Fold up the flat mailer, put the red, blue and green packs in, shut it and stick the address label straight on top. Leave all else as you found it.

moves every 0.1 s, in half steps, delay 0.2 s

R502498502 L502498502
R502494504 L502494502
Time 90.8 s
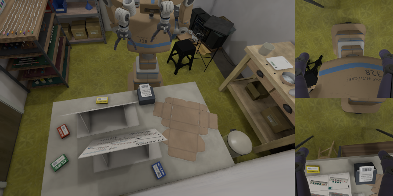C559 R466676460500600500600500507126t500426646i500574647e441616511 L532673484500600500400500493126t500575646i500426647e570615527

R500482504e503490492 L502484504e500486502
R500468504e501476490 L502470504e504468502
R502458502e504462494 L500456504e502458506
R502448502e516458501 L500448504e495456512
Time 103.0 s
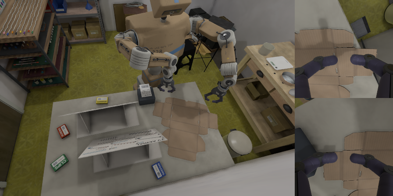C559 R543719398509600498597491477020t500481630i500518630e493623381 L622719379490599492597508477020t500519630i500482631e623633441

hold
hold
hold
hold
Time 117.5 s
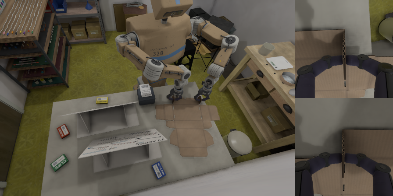C559 R558735390500600500600500500000t500491629i500506630e510642382 L609735392501599489600500503000t500509629i500494630e632642442

R470498504500478500500 L467498540500482500500
R465498507500478500500 L467498538502484500500
R465496507500478500500 L467496538500484500500
R463498509500480500500 L467498538500484500500
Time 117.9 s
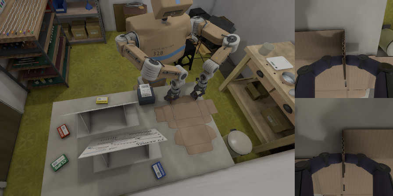C559 R552735390500600500598500519000t500491629i500506630e505639379 L602735401503599489598500521000t500509629i500494630e634642443

R463498511500482500500 L465498535500484500500
R463496511500484502500 L465498533502486500500
R467498509500488502500 L463498531502488500500e483492489
R471498510500490502500 L465498531500490500500e477484488
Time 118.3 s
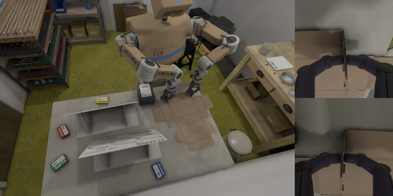C559 R545735392501600500594499534000t500491629i500506630e500637376 L595735409503599489595500533000t500509629i500494630e632643441

R477498508 L472496526500492498500
R486496505500496500500 L479496518502494498500
L489498509
R498498502 L496498506
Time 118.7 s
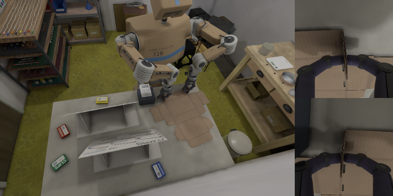C559 R539735394500600500592500539000t500491629i500506630e497637375 L588735414504599490592500539000t500509629i500494630e627641439

L500498504500500500500
hold
hold
Rt500504498i500492496 Lt500496498i500508496
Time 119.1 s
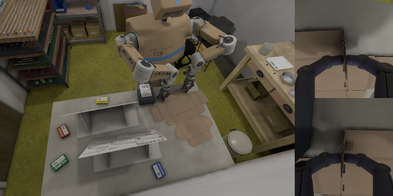C559 R539735394500600500592499540000t500491629i500506630e497637375 L587735415504599490592500540000t500509629i500494630e627641439

Rt500501500i500499500 Lt500499500i500501500
Rt500498500i500502500 Lt500502500i500498500
Rt500496500i500504500 Lt500504500i500496500
Rt500490499i500512499 Lt500511499i500488499
Rt500490500i500512499 Lt500511500i500488499
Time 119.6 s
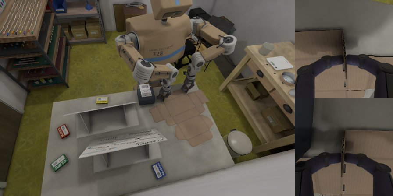C559 R539735394500600500592500540001t500489630i500507631e497637375 L587735415504599491592500540001t500511630i500493631e627641439

Rt500495500i500508500 Lt500505500i500492500
hold
Lt500498500
hold
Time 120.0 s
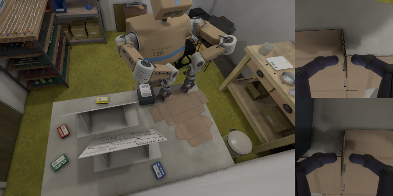C559 R539735394500600500592500540021t500481629i500518630e497637375 L587735415504599491592500540021t500520630i500482630e627641439

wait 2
R498490502 L500490502
R498478502 L500478502
R500462496498500500500 L502462496
R503446484496500498500e490460505 L509446487498500500500e501448510
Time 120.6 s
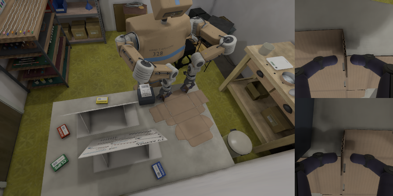C559 R539734394500600500592500540021t500481629i500518630e497636375 L587734415504599491592500540020t500519630i500482630e627639439

R511450463494500496500e486462503 L521450468492500499500e501444514
R517470437492498495500e486480499 L532470444488500497500
R522490418490498493500e490498497 L544488427488500497500
R528496404487500491500e492504495 L553496416484502497500
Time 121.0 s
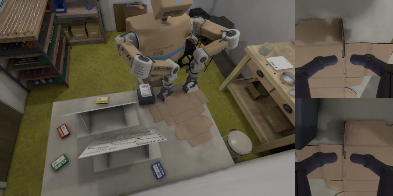C559 R541725388502600497592499540021t500481629i500518630e494629375 L590725410505599487592501540020t500519630i500482630e628630441

R526502402485500489500e496510496 L555502414482502497500e514524501
R526502402485500489500 L555502416482500497500e510526499
R526502404485500489500 L553502416482500497500e500522494
R528502402485500489500 L555502414482502495500
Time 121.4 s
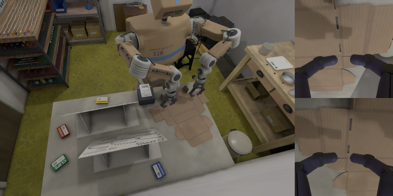C559 R546724369508599490591497541021t500481629i500518630e493630375 L600724393507597478592503539020t500519630i500482630e630632442

R528502402485498491500 L553502414482502495500
R526502404487498491500 L553504416482500497500
R525502406487500489500 L553502418482500497500
R525502412485500489500 L548502422482502497500
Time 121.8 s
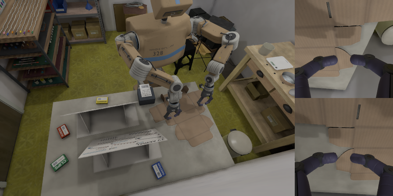C559 R552725347515597480591495542021t500481629i500518630e494633374 L612725374509594467592505538020t500519630i500482630e629637441

R522502423487500491500 L541502433484502497500
R516502447490500493500 L528500452488500497500
R508498473 L514500475
R501498492496500498500 L505498492
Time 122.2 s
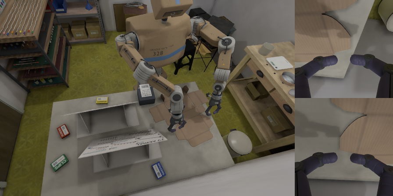C559 R559726325522593471590492543021t500481629i500518630e500641376 L624726355510589456593507537020t500519630i500482630e624644437

hold
hold
L498498504
hold
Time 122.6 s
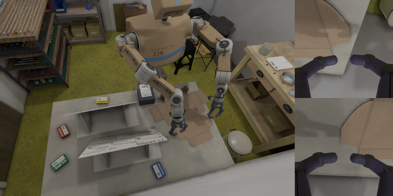C559 R559726323523592469590492543021t500481629i500518630e501642376 L626726352511588454593508537020t500519630i500482630e624645436

hold
R498498506
hold
hold
hold
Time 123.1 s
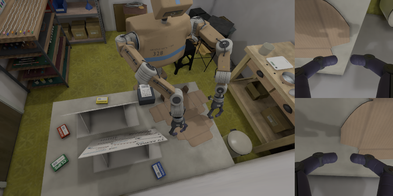C559 R559727323523592469590492543021t500481629i500518630e501642376 L626727352511588454593508537020t500519630i500482630e623645436

R498522504 L498522506
R498548504 L498548506
R498560506 L500558504
R500558506e515562511 L500558504
R498546506 L498546506
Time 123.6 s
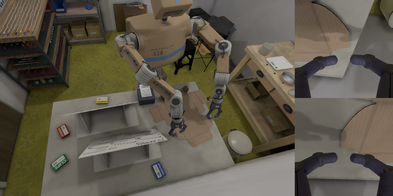C559 R559732323523592469590492543021t500481629i500518630e502646376 L625732352511588454593508537020t500519630i500482630e623649436

R496528506 L496526506
R498512504 L496512504
Rt500500501
R500504506 L494504504
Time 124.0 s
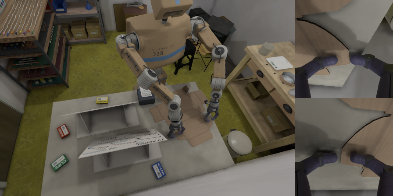C559 R560742323523592469590492543020t500481629i500518629e504656378 L625742352511588454593508537020t500519630i500482630e620656435

R505504508i500501502 L490504501t500500501i500499502
R511504513i500501502 L482504499
R515504513 L478502496
R511498513i500503503 L480498498i500497503
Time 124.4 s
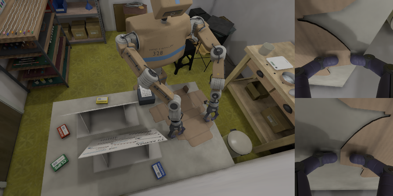C559 R561742323523592469590492543019t500481629i500516629e506656379 L625742352512588454593507537018t500519629i500484629e619657434

R507490511 L486492499i500497502
R505486508t500504501 L488486499t500495500i500497502
R505482508t500505499i500501500 L488482501t500494499i500499500
R505476510t500507498i500500499 L486474501t500492497e494482500
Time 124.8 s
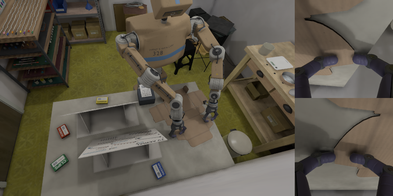C559 R562742324523592469590492543025t500477632i500519632e507656380 L623742351512588454593507537025t500523632i500482632e618656434

R507470513500498498500t500509496i500499499 L484470501t500491496i500501499
R511470513502496494500t500510495i500499499 L480470498498504506500t500490495i500501499
R515470515505494490500t500512494 L478470498495506512500t500488494
R519472518507492487500t500513493 L474472496493508515500t500487493
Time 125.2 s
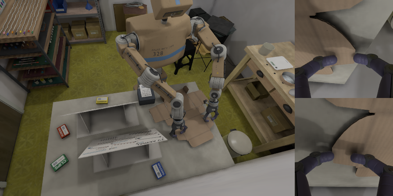C559 R563737324523592469590492543027t500475634i500519631e505652378 L622737351512588454593507537027t500525634i500481631e619652434

R521476518509492483500t500514493 L472476496493510517500t500486493
R525482520510492481500t500514493 L466482495492512519500t500487493
R523488520510492481500 L466490493492512519500
R523492514510490479500t500504498 L471494490490512521500t500497499
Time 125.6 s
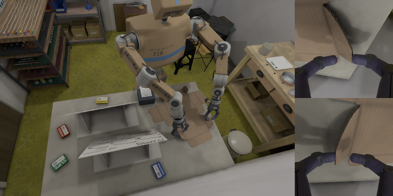C559 R566732325532591474587483546020t500481629i500518631e501650376 L620732349502587450593516532021t500519629i500482631e624650436

R523494512510490477500t500496502 L473496488488512521500t500506504
R527496516510490477500t500493504 L469498490488512523500t500508505
R529502518510490479500t500492504 L467502489490512519500
R529506518507494483500 L469508490493508513500
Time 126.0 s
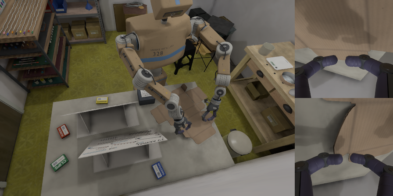C559 R573731329549586484579465551014t500488627i500518631e496653373 L612731346482581445592534521015t500513628i500482631e628654438

R529512518503496488500 L467514491495504510500
R527518518502496494500 L468518494498504506500t500501500
R525520518502498496500 L472522494
R519518516 L480518496
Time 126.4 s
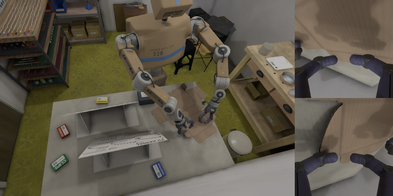C559 R580734332559580491572454552020t500482630i500518631e499658375 L604734343471577442589544514020t500518630i500482631e624660437

R509514511500500498500 L488510499498500502500
R501508508 L496502504
L498498506500500500500
Rt500499501
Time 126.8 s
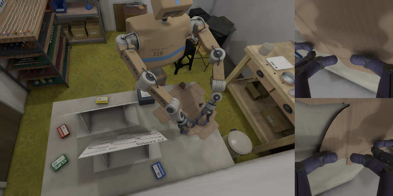C559 R584738334560580492571452552020t500482630i500518631e503662378 L601738341469576442588546513020t500519630i500482631e620663436

hold
L500492506
R496492504 L500486506
R494474504 L504468506
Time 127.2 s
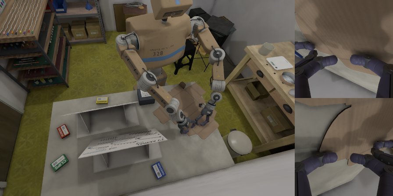C559 R584738334560580492571452552021t500481630i500518631e503662378 L601738341470576442588545513020t500519630i500482631e620662436

R490456503 L509450509
R482448499t500501500 L517442513
R474444494t500501499 L525442518
R468446494 L530450524502500500500
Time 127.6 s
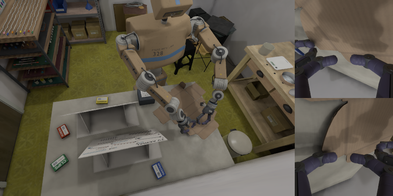C559 R583732333560580492571452552021t500481631i500518631e499657375 L603730342470576442588545513020t500519630i500482631e626656438

R458452493500500502500e465462483 L534460531506500498500
R445470506503502512500e471462490 L528480552521498494500
R432486523508504525500e487460493 L522496574535494489500e496452500
R423500540511504537500 L517506586543492485500
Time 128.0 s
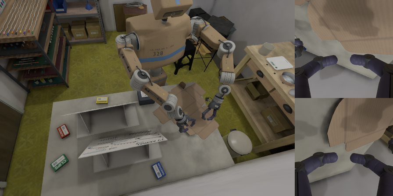C559 R575722331558581491572454552020t500482630i500518631e490648371 L610721347471578445589544515020t500519630i500482631e633648441

R416510550515506543500 L515510587545492483500
R413516555514508547500 L515512591549492484500
R416516554514506547500 L515512589549492486500
R428512547513506541500 L512512575541492487500
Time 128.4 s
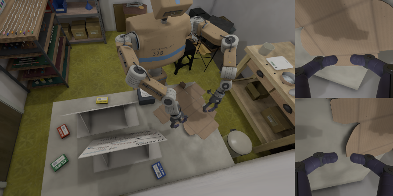C559 R558723339535594497584470545020t500482630i500518631e489640371 L614724366483594470591527531020t500519630i500482631e629639440

R447508534510504531500 L508508557529494490500
R470504522505502518500 L503504534517498493500
hold
L500498506
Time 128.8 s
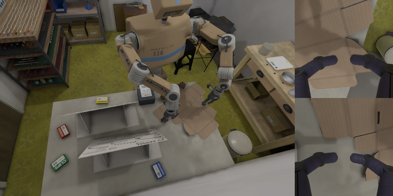C559 R544726347510599503591490541020t500482630i500518631e493638373 L617726380491599495591510541020t500519630i500482631e623638437

hold
R497498508t500498500i500502500 L495498508t500502500i500498500
R496496520500498500500 L486498521500498498500
R497496536500494502500 L473496538500494498500
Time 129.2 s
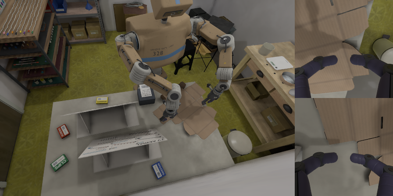C559 R544726348508600503591491541020t500482630i500518631e493638373 L617726380492600496591509541020t500519630i500482631e623638437

R493494560498492504500 L453494561498490496500
R492492582498488504500e486486499 L442492578498488494500e534480525
R491492590498486504500e496486502 L435492581498488494500
R491494592500486504500e500490502 L431494585498488494500
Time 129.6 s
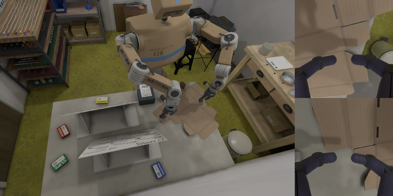C559 R543726355507600503589493544024t500480630i500520631e491637372 L611726388495600495589507544024t500520630i500480631e629636441

R491494594500486504500 L431494585498488494500
R491494594498486506500 L433494583498488494500
R491496592498488506500 L433494585500488494500e471484486
R491500584500488504500 L435496583500486494500e457472481
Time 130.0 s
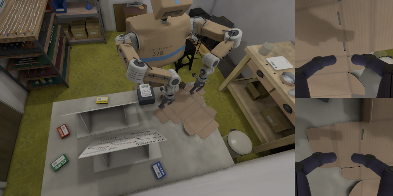C559 R541725377503600501584497554024t500480630i500520631e491634373 L596725408501600492585503553024t500520630i500480631e632632443

R495512560500490502500 L445506568500488496500
R495526538 L458520553500492496500
R497536518502498502500 L478536528
R500538506 L493542510
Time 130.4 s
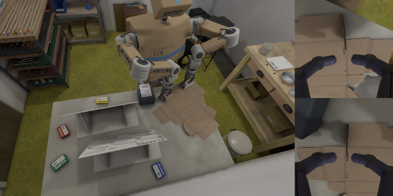C559 R540726392501600499580500561024t500480630i500520631e495634374 L584725422506599491580501560024t500520630i500480631e625629440

R500532502 L498538504
R500518502 L500526504
R498508502 L500510502
hold
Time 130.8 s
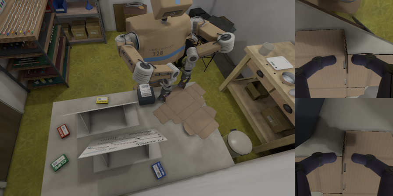C559 R540734394500600500579500561024t500480630i500520631e497640374 L582734426507599492579500561024t500520630i500480631e621636436

hold
R500496502
hold
hold
hold
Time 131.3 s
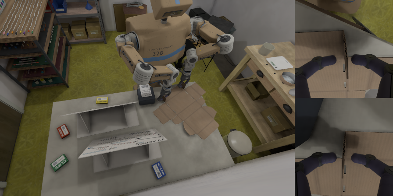C559 R540735394500600500579500561024t500480630i500520631e497641374 L582735426506599492579500561024t500520630i500480631e621637436

R500496500 L500498500
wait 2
R500498502
hold
Rt500506500i500495500 Lt500494500i500505500
hold
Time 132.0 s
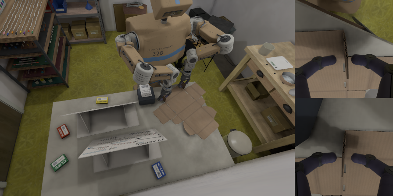C559 R540735393500600500579500561024t500480630i500520631e497641374 L582735425506599492579500561024t500520630i500480631e621637436

Ri500495500 Li500505500
Rt500503500i500495500 Lt500497500i500505500
Rt500502500i500495500 Lt500498500i500505500
Rt500502500i500495500 Lt500498500i500505500
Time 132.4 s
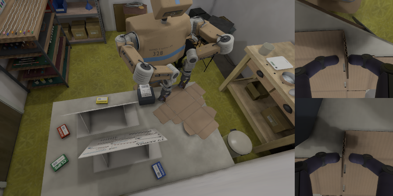C559 R540735393500600500579500561013t500486630i500515631e497641374 L582735425506599492579500561013t500515630i500485631e621637436

Rt500503500i500495500 Lt500497500i500505500
Rt500504500i500495500 Lt500496500i500505500
Rt500504500i500495500 Lt500496500i500505500
Rt500504500i500495500 Lt500496500i500505500
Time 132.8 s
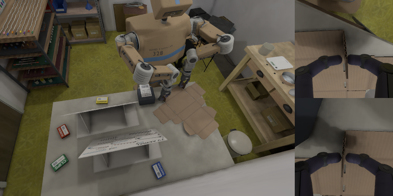C559 R540735393500600500579500561005t500488630i500510631e497641374 L582735425506599492579500561005t500512630i500490631e621637436

Rt500500499i500497498 Lt500501500i500501499
Rt500503497i500492495 Lt500498497i500506495
Rt500507494i500487490 Lt500494495i500511492
Rt500509494i500487490 Lt500491494i500514491
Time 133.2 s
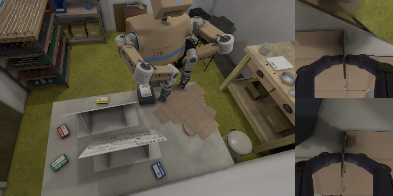C559 R540735393500600500579500561000t500490630i500507631e497641374 L582735425506599492579500561001t500510630i500493631e621637436

Rt500509495i500486491 Li500513492
hold
hold
hold
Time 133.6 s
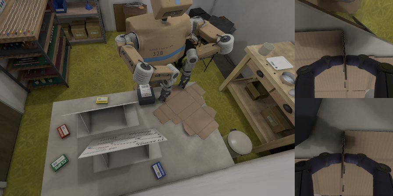C559 R540735393500600500579500561000t500491629i500506630e497641374 L582735425506599492579500561000t500509629i500494630e621638436

R498496504500504500500 L504496498500502500500
R500496504500508500500 L508496495500506500500
R502496506498514500500 L515496489500512500500
R503496510498518500500 L521496482500518498500
R503496512500520500500 L526496480500522498500
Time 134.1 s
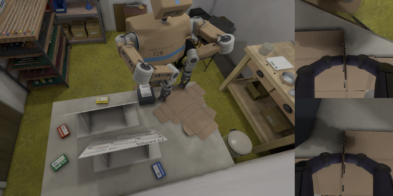C559 R540735394500600501581500559000t500492629i500506630e497641374 L583735424506599492580500559000t500509629i500494630e622637437

R503498514500522500500 L524496480500522500500
R501498512500518500500 L517496483500518500500
R499496508500510500500 L511498491500512500500
R498496504500504500500 L504498496
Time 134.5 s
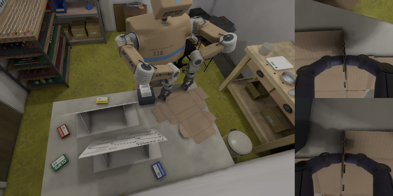C559 R541735396500600500589500546000t500492629i500506630e498642375 L588735420505599491588500547000t500509629i500494630e627637439

R498498502
hold
hold
Rt500506496i500489493 Lt500494497i500510494
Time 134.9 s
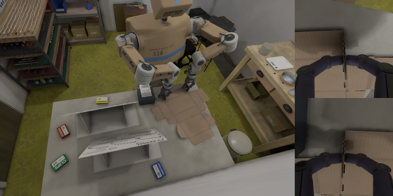C559 R541735397500600500591500542000t500492629i500506630e499642375 L589735418504599491591500542000t500509629i500494630e628637440

Rt500502499i500496498 Lt500498499i500504498
Rt500499500i500501500 Lt500501500i500499500
Rt500497500i500503500 Lt500503500i500497500
Rt500495500i500505500 Lt500505500i500495500
Rt500489501i500512500 Lt500511501i500488500
Rt500492500i500510500 Lt500507500i500490500
Rt500496500i500507500 Lt500504500i500493500
